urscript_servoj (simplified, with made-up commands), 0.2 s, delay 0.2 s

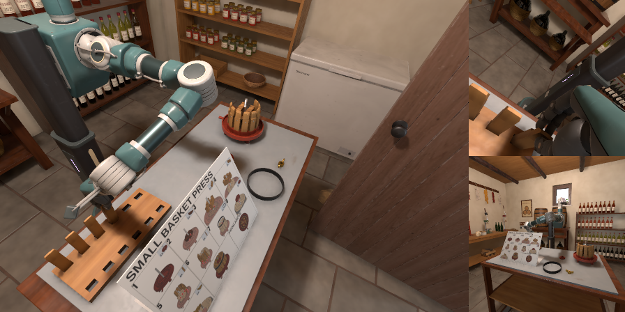R joints 149 86 48 102 51 71 -86, -265 -377 938, 1 1 -100, 0 100 1, 6, tips 15 34 124, 24 55 125, 6 55 125, -10 40 64, -21 39 58. Torso joints 716. Base. Camera -419 -841 1549, 64 27 -72, 46 -88 8
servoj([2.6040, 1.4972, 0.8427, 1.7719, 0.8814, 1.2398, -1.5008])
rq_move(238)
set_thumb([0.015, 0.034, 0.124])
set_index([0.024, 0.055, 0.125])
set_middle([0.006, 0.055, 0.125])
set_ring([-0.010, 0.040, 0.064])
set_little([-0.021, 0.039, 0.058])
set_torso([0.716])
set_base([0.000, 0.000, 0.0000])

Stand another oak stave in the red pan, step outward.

servoj([2.5715, 1.4508, 0.8159, 1.8012, 0.8494, 1.2836, -1.5302])
rq_move(255)
set_thumb([0.016, 0.046, 0.120])
set_index([0.022, 0.050, 0.124])
set_middle([0.006, 0.049, 0.122])
set_ring([-0.010, 0.040, 0.060])
set_little([-0.020, 0.039, 0.054])
set_base([0.000, 0.000, -0.0001])
